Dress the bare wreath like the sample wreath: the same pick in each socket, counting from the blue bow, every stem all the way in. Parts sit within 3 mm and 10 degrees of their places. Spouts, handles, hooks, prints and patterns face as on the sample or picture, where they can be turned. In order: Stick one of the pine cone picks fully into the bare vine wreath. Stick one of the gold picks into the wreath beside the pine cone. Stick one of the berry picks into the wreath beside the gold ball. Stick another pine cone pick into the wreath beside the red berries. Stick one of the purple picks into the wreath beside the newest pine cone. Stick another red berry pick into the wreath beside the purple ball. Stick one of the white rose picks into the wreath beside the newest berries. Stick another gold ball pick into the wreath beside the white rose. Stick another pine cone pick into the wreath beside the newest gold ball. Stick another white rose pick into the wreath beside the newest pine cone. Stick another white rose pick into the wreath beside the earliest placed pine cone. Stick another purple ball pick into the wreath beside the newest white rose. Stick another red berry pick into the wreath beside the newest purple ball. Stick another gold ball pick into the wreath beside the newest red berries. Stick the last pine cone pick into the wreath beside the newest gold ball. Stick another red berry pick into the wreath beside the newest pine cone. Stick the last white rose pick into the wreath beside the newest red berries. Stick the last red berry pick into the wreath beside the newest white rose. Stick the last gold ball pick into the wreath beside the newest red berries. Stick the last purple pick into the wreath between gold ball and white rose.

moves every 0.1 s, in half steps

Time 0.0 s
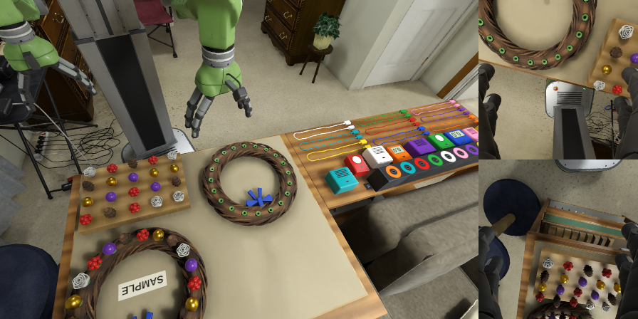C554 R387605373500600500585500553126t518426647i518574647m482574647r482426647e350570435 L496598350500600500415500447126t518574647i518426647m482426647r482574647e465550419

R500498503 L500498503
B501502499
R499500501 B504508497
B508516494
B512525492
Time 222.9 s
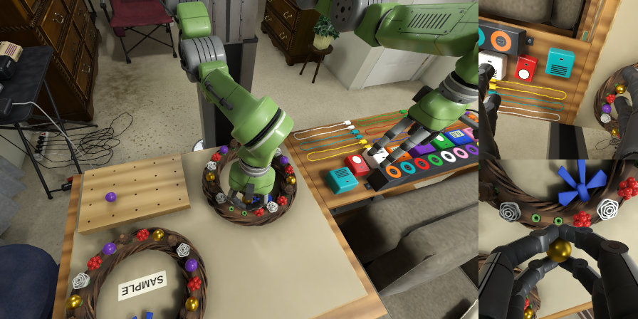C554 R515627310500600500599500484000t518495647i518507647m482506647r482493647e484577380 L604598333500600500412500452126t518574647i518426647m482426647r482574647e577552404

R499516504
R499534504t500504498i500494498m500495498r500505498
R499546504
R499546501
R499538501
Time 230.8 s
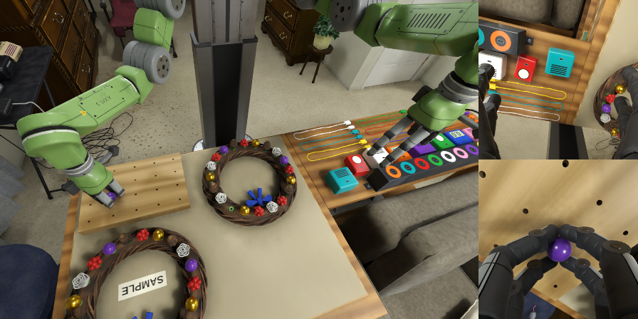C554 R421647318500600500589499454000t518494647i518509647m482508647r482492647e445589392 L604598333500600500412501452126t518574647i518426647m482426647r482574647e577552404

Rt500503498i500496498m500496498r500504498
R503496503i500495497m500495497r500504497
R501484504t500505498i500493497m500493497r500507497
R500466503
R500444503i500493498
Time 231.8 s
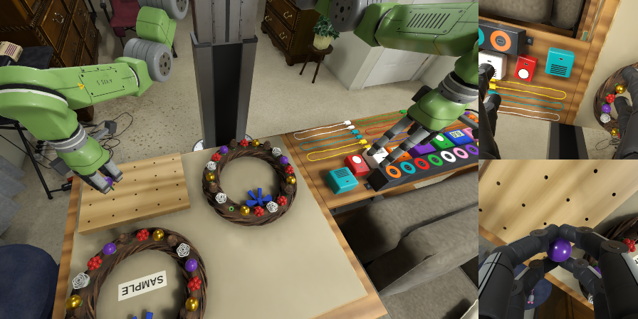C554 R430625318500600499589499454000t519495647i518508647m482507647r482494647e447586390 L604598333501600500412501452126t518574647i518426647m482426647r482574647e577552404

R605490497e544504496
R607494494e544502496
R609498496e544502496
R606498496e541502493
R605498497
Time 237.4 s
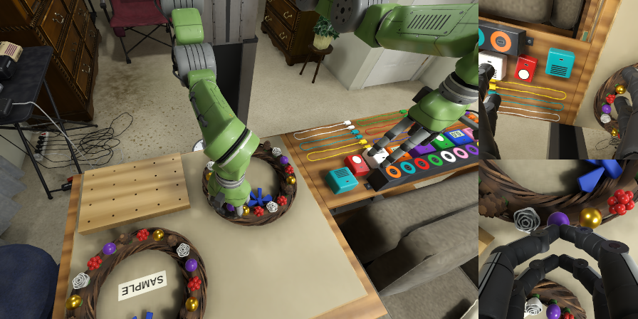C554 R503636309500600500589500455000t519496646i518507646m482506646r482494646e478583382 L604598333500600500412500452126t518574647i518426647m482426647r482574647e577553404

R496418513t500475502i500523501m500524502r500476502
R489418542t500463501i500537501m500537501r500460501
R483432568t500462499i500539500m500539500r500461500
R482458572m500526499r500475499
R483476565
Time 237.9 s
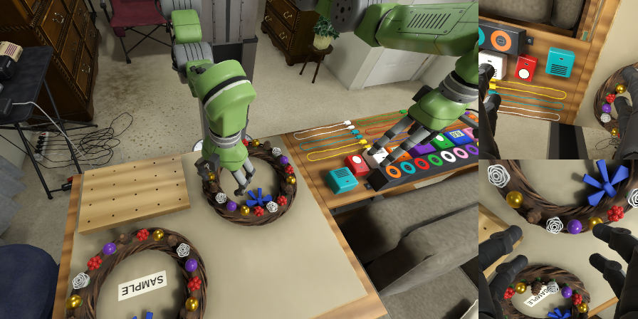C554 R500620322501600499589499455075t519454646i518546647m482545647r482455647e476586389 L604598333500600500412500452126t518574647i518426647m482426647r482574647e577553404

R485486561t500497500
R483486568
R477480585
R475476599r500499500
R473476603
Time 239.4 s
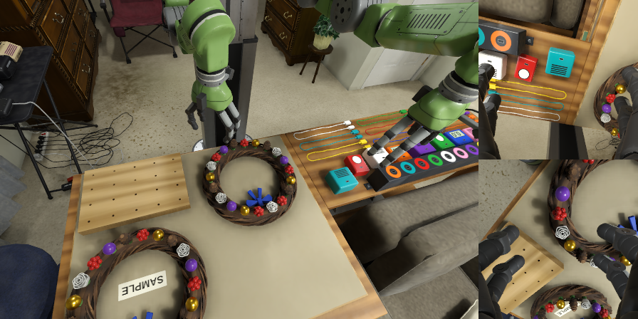C554 R491612355500600500589500455080t519452647i518548646m482548647r482452647e465577423 L604598333500600500412500452126t518574647i518426647m482426647r482574647e577553404

hold
hold
hold
hold
hold
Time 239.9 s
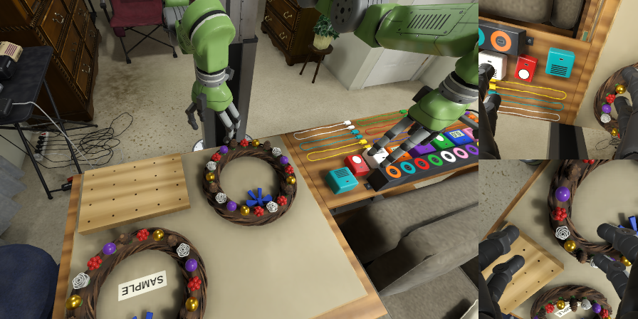C554 R491612355500600500589500455080t519452647i518548646m482548647r482452647e465577423 L604598333500600500412500452126t518574647i518426647m482426647r482574647e577553404

hold
hold
hold
hold
hold
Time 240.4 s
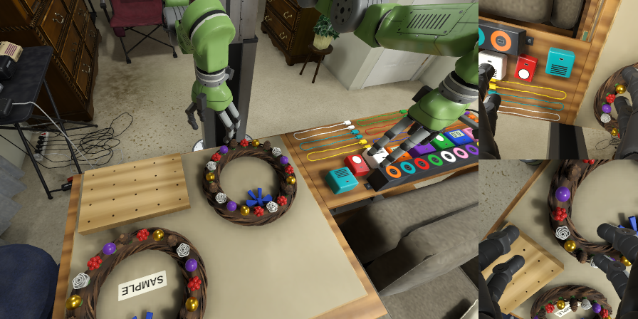C554 R491612355500600500589500455080t519452647i518548646m482548647r482452647e465577423 L604598333500600500412500452126t518574647i518426647m482426647r482574647e577553404

done
